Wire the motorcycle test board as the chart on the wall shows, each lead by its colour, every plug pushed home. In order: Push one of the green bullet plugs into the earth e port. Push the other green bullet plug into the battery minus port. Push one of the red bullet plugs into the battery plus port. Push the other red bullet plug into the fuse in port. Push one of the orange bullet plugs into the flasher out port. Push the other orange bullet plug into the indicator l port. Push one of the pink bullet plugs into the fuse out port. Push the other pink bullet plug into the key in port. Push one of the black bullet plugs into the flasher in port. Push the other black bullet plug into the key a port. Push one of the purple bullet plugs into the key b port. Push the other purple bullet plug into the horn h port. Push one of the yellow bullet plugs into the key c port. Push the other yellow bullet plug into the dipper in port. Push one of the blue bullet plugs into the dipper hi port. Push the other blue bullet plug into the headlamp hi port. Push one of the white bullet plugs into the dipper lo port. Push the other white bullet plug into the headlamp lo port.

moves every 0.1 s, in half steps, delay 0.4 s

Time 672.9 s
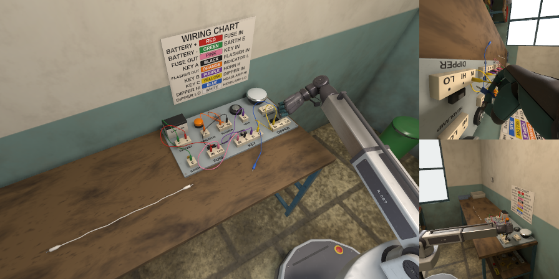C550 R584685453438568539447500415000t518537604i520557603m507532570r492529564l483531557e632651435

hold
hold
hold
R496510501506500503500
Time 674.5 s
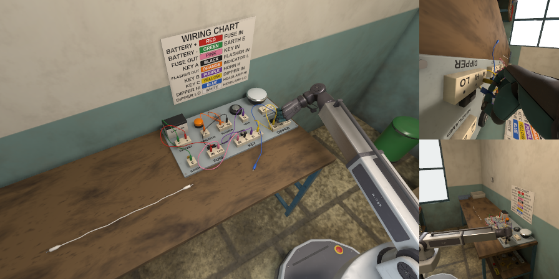C550 R583692454436564543447504415000t518537604i520557603m507532570r492529564l483531557e632659433

R501504499m500500504l501500504
R503506500500500503500t500502499m500500504r500500501
R504504499506500511500t500503498l500500503
R508502497514500523500i500496498m500500501
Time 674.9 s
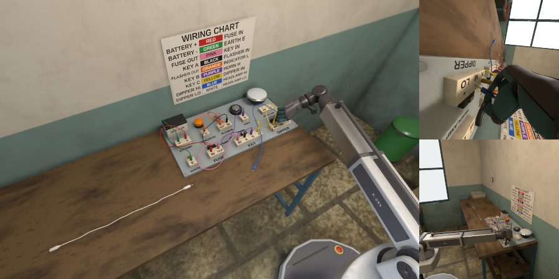C550 R583692453431560541447498415000t519537604i519557603m507533572r492529565l483531558e634662433

R510500496518500527500t501504498m500500499r500500498l501500501
R510500496517500525500i501496498m500500497r500500497l501501499
R508500497513500516500t501505497i501495498m500500497r500500496l501501498
R507502496m500500497l501500498
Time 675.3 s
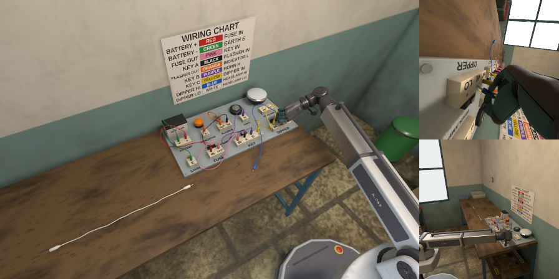C550 R584692453429557542447497415000t518537604i519557603m507533576r492529569l483531561e636664432

R507502496t500504498i500497499r500500497
R507502496i500498499m500500501r499500499l501500501
Rr499500500l501500502
Rm500500503r499500501l501500503
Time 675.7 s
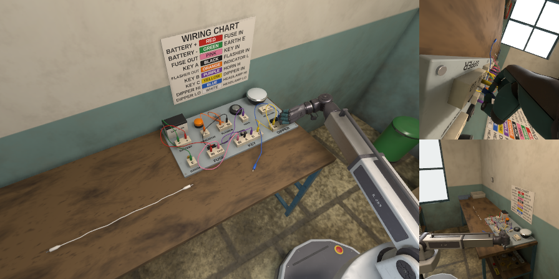C550 R586691452421539548447499415000t519537604i519556603m507533574r492529567l483531560e641670428

Rt500503498r500500501
Rm500501503r500500501l501500503
R499500501499500499500t501503498r500500501
R497494503496500493500l500501503
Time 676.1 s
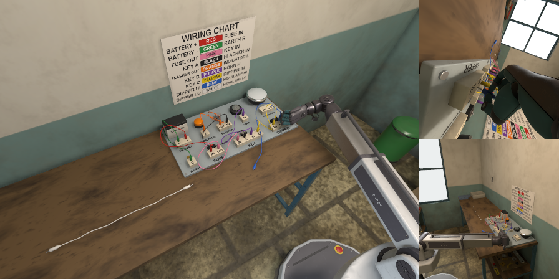C550 R587692451421539548448499415000t518537604i519557603m507533573r492529566l483531559e642670427

R494488506490500484500m500500501r499500501
R490488507484500473500
R489492509482500468500
R490496507480500469500
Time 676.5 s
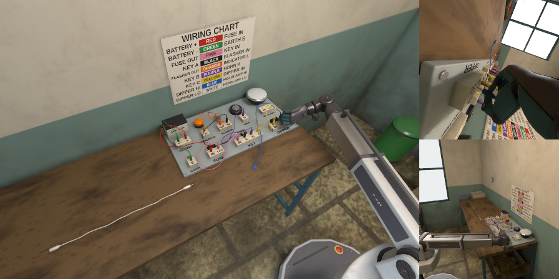C550 R587692451421539548448499415000t518537604i519557603m507533577r492529569l483530561e642670427

R492498506484500476500
R496500504490500484500
R497498503
hold
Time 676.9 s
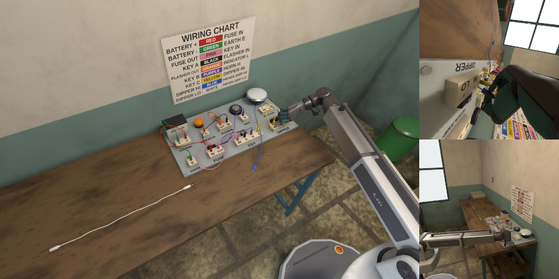C550 R585690452430557543448499415000t519537604i519557603m507533577r491529570l482531563e637662431

R500500500500500500500
hold
hold
R499504501507500507500
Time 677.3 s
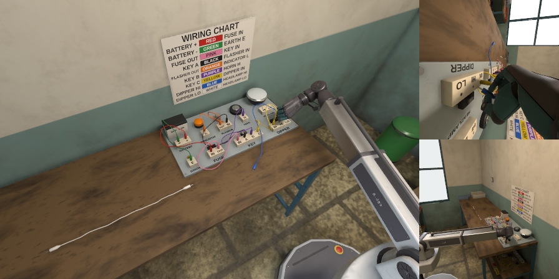C550 R584690453438568538447499415000t519537604i519557603m507533577r491529570l482531563e632657435

R497508503511500514500
R497508503514500517500
R497508503513500516500
R499510501507500510500
R499510501
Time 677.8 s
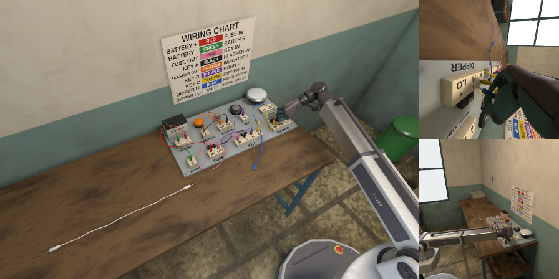C550 R584691453435565540447500415000t519537604i519557603m507533577r491529570l482531563e632658434

hold
hold
hold
hold
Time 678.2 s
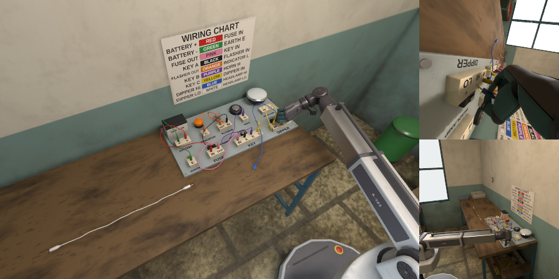C550 R583692453430556544447501415000t519537604i519557603m507533577r491529570l482531563e635663432

hold
hold
hold
hold
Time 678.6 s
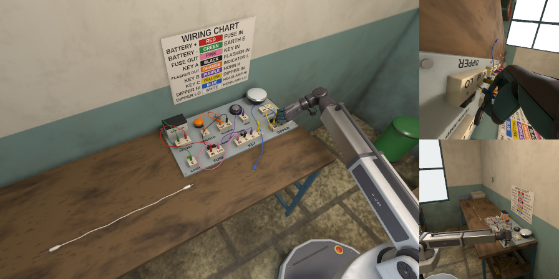C550 R583693453430556544447501415000t519537604i519557603m507533577r491529570l482531563e635664432

R500504500
R500506500
hold
hold
hold
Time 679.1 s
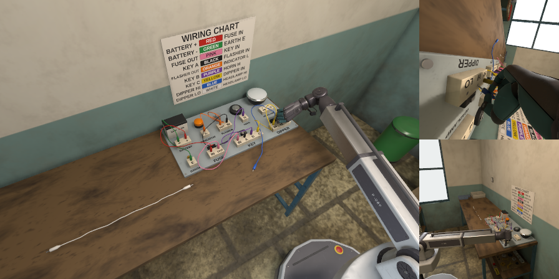C550 R583693453430556544447501415000t519537604i519557603m507533577r491529570l482531563e635664432

hold
hold
hold
hold
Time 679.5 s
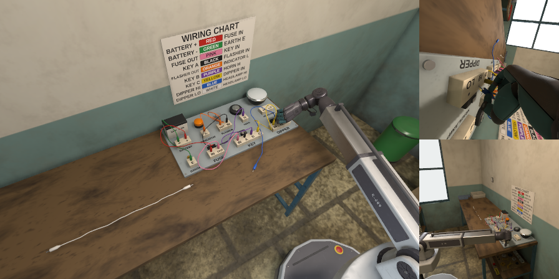C550 R583694453430556544447501415000t519537604i519557603m507533577r491529570l482531563e635664432

hold
R501492501
R501484501
R507472499499504499500
R516462493497512497500
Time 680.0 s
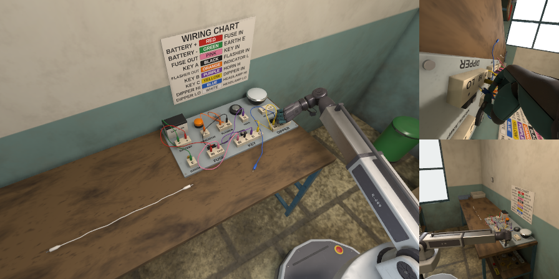C550 R583694453430556544447501415000t519537604i519557603m507533577r491529570l482531563e635664432

R531458483494526492500
R542460474489538486500
R545468466486548483500
R541482465483552483500
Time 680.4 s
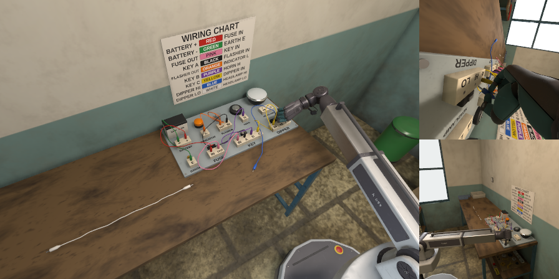C550 R583690453431557545446501416000t519537604i519557603m507533577r491529570l482531563e635661431

R534496463482552484500
R528502463479552487500t499504498r500500499
R524506462477552489500t499504497i501496498m500500499r500500498l501500500
R524508462476552490500m500500498r500500497l501500499
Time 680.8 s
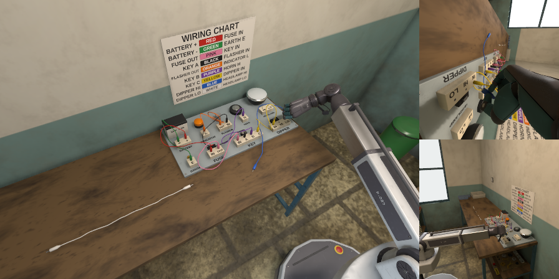C550 R592683448450566556426501432000t519537604i519557603m507533577r491529570l482531563e639651417

R525510463476552493500t500505497m500500497r500500496l501500498
R523512466476554496500t500506496i500495497m500499496r500499496l501500497
R518518470476554499500m500499496r500500496l501500497
R514526475475552500500i501495498m500499496r500500496l501500497
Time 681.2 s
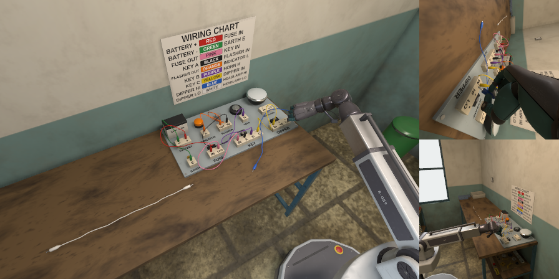C550 R600683440480579558406501465000t518537604i519557603m507533577r492529570l482531563e639647400

R510532479475552503500m500500497
R507536482476552504500
R506538483476554507500
R506538483477552509500
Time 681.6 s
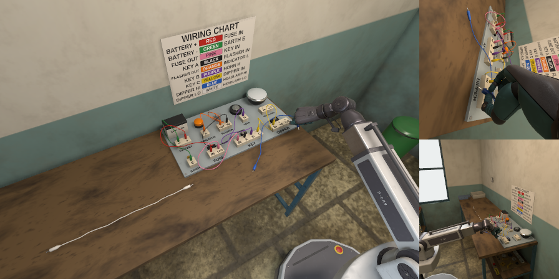C550 R605686432503589546400502504000t518537604i519557603m507533573r492529567l482531559e636646388

R506542486477552511500
R506546486480550514500
R504546490486540511500
R501542496490528507500
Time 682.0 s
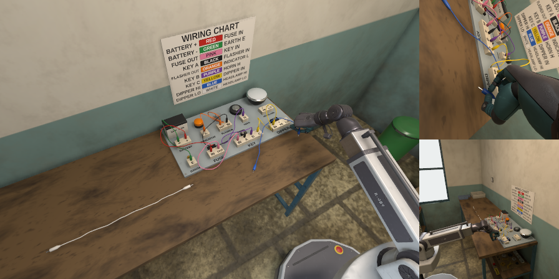C550 R608694427514596525409503542000t518537604i519557604m507533570r492529564l482531557e633650383

R500530500494516506500t501505497i501496497r500500498
R500518500497508503500t500503498i500497498m500500502r500500499l501500502
R501510501m500500504r500501502l501500504
R501508501500502500500t500503498m500501506r499501503l501500505
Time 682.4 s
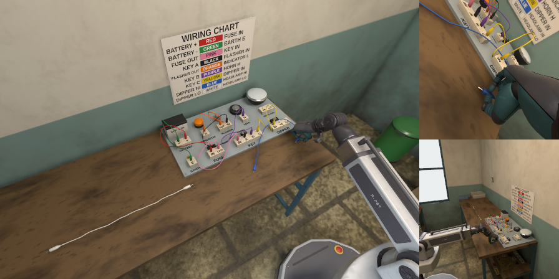C550 R609704423511599507429503570000t518537604i519557604m507533570r492529564l482531557e632657379

Rr499500503
hold
hold
Rm499500502r500500501l501501502
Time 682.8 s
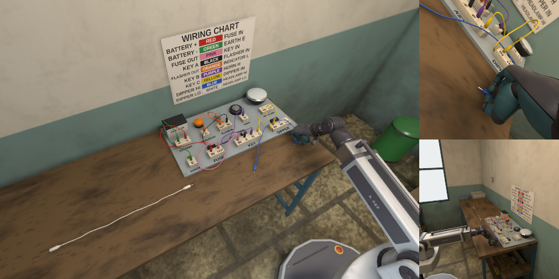C550 R608708423509600503435504576000t518537604i519557603m507533572r492529565l483531558e632661379

hold
hold
Rt500502499i500499500
Rt500501500i500500501m501500499r500500499l500500499
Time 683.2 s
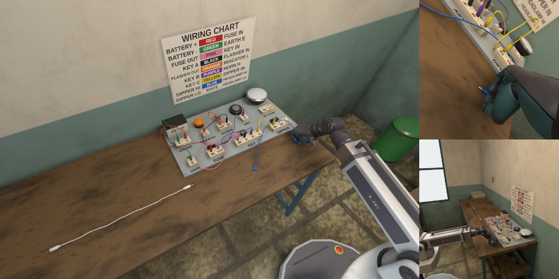C550 R609709423509600503435503576000t518537604i519557603m507533576r492529569l483531561e632661379

Rt500499500i500501500
hold
Rt500498500i500501500
Rt500498500i500502500
Rt500494500i499506501l500500501
Rt500495501i499506501m499501503r500501503l500500502
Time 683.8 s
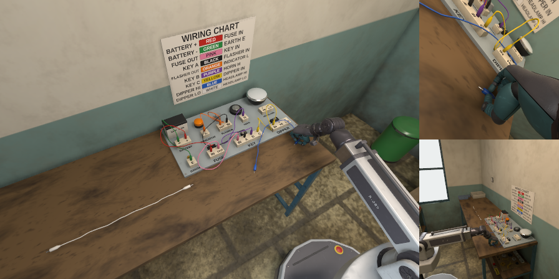C550 R609709423509600503435503576000t518537604i519557604m507533577r492529570l482531562e632661379

Rt500497500m499502507r500500505
Rm499502507l501500505
R499500501493500507500m500501505r499501505l500501506
R500500503483502517500m500501503l500501506
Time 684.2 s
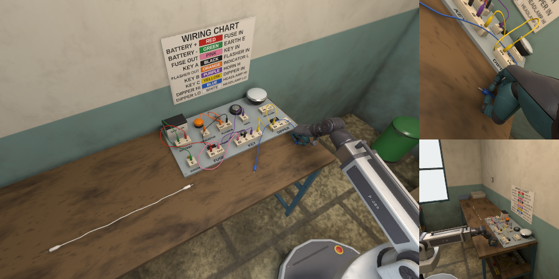C550 R609709423509600503435503576000t518534604i519560604m507533577r492529570l482531562e632661379

R503500503470502527500m500501503l500501502
R503500503462502535500r500501501l500501502
R503500503462504535500l500501502
R503500503468504530500
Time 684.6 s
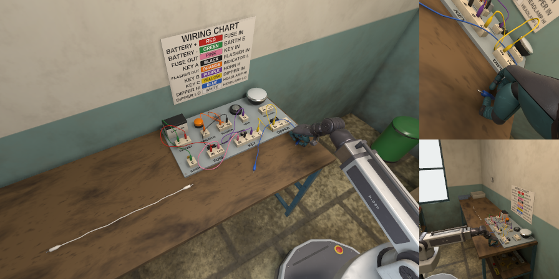C550 R608709423507600502435503576004t518530604i518564604m506535584r492530575l482531566e632661380

R503498503476502521500
R500500503489502511500
R500502503496500504500
R500502500499500501500
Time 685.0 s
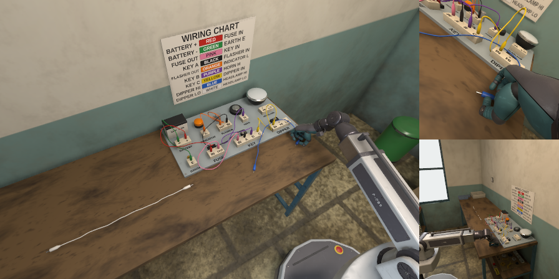C550 R608709422484596478435507576004t518531604i518564604m506536587r491531578l482532569e641663390

hold
hold
hold
R501500501501488499500
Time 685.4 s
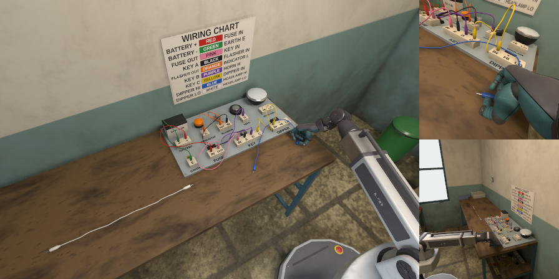C550 R607708422474591468435508576004t518531604i518564604m506536587r491532578l482532570e644665395

R504502501501478499500
R504508501500474500500
R503512500500476500500
R501514499500486500500
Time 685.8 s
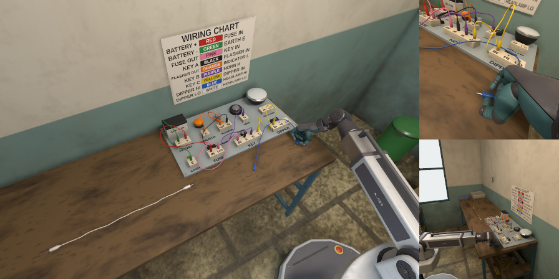C550 R608709422474591468435508576004t518531604i518564604m506536587r491532578l482532570e644665395

R501516499
R501516499t500502500
R500514500499500499500t500505500i500498502
R500514500
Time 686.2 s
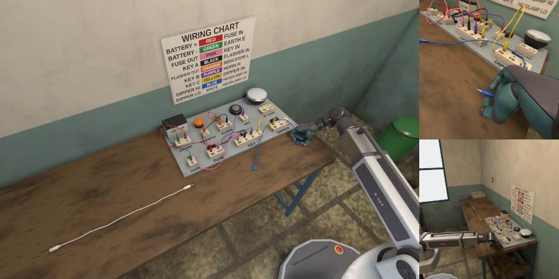C550 R608710421480591465424508564004t518531604i518564604m506536587r491532578l482532570e645665400

hold
Rt499504501i500498502
Ri500498502
Ri500498502
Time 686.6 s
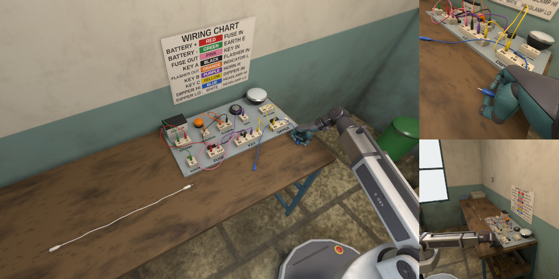C550 R609710421481592465422508562002t518532604i519562602m506536587r491532578l482532570e645666400

Rt498501500i499500502
Rt499504499i500498500m500499497r500499496l501499498
Rt499505498i500497499m500498496l501499496
Rm500498496r500499496l502499496
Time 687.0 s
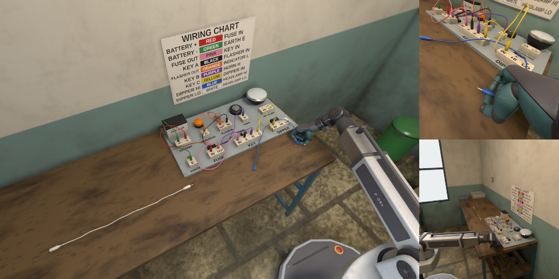C550 R609710421481591464422508562000t519534603i519559602m506536587r491532578l482532570e645666401

Rm500498496r500499496l502499496
Rm500498496r500499496l501500496
Rm500499496r500499496l501499496
Rm500499496r500499496l501499496
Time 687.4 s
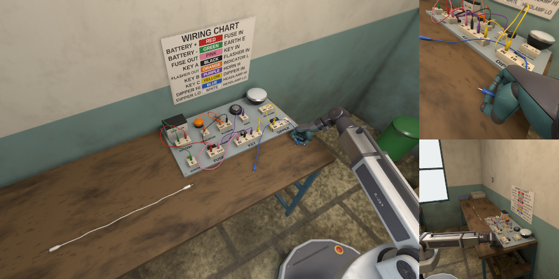C550 R609710421481591464422508562000t519536603i519558602m506536585r491531577l482532569e645666401

Rt499504498i501495499m500499496r500499496l501500496
R500510500t499508497i501492498m500499496r500499496l500500498
R500508500t499509496i501491497m500499496r500499496l500501498
R500506500m500500496r500500496
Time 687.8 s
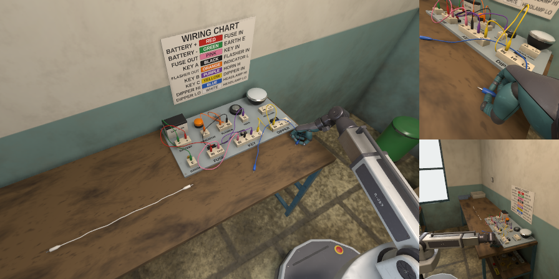C550 R609710421481591464422508562000t519537603i519558601m507533580r492530572l483531563e645666400

R500504500t500510495i502491496r500500496l500500499
Rm500500497r500500496l500500499
R500504500
R500500500
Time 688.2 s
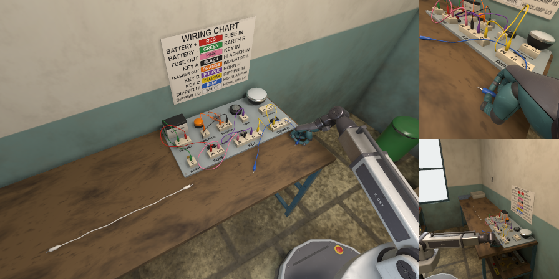C550 R609710421481591464422508562000t519537603i519558602m507532575r492529568l483531559e645666400

R500494500
R499482501503500497500
R497470503508498494500t500508496i500493497m500501499r500500498
R494460506518496487500t500505497i499495498
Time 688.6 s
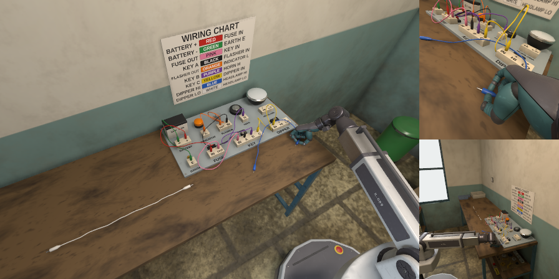C550 R609710421481591464422508562000t519537603i521557603m507532571r492529565l483531557e645666400

R494454508530496479500t500505497
R492450511537494472500
R489448511542492469500t500506497
R489448511545492469500t500505497
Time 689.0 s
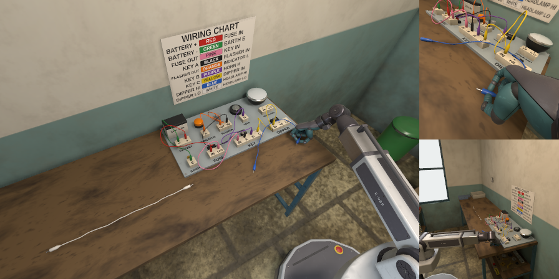C550 R609707422482592466422508562000t519537604i521557603m507532571r492529565l483531556e644662399

R490448513545490469500t500506496i501494496
R486442517544484473500t500508496i501493496
R482438521541476476500t501509495i502492495
R479434527538466482500t501510495i502491495
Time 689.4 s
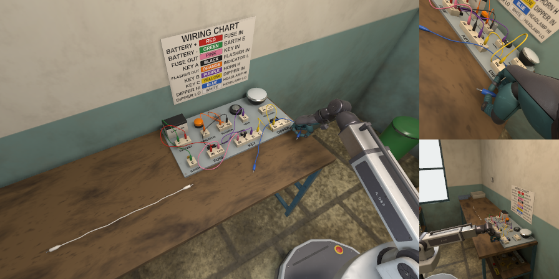C550 R608697424500599487421508561000t518537604i519558604m507533570r492529564l483531556e635650392

R477434531534458486500t502511494i502490494
R475440534528454491500
R473450535525450497500
R473464538520448500500t501512493
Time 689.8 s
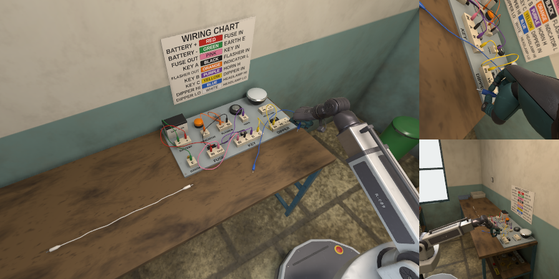C550 R605683429522594525415506553000t517537604i519558604m507533570r492529564l483531556e627641383

R472476540516448501500
R470488541513446501500
R472496540510446504500
R475502537507446504500t502512492
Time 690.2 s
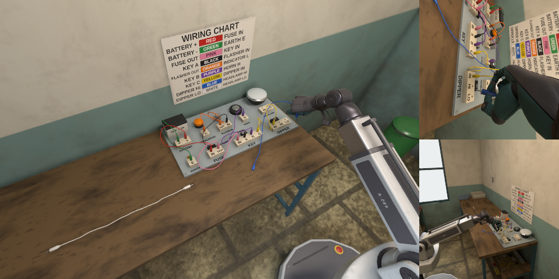C550 R600670437516584552403504523000t518537605i522556603m507533570r492529564l483531556e626634386

R476502535507444504500
R477506531506444506500
R480512528504446504500
R484526521504446504500
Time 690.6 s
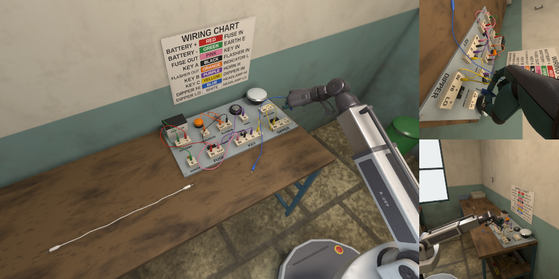C550 R592666445492578562401502484000t517537605i522556603m507533570r492529564l483531556e629632399

R489542517503446506500
R494558511501450504500t503512491
R497568506501456504500
R499570501500470503500
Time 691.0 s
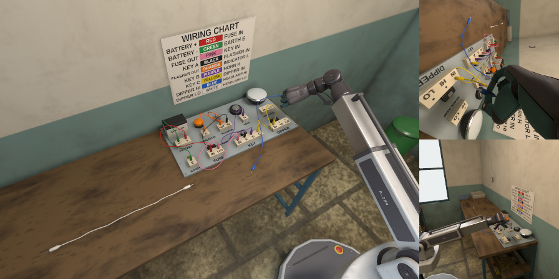C550 R587667451468575558413501450000t517538605i522556603m507533570r492529564l483531556e631634418

R500564500500484500500
R500544500t502512492i499493496
R500526500500498500500t502511493i498494497
R501514501t501507495i498497499
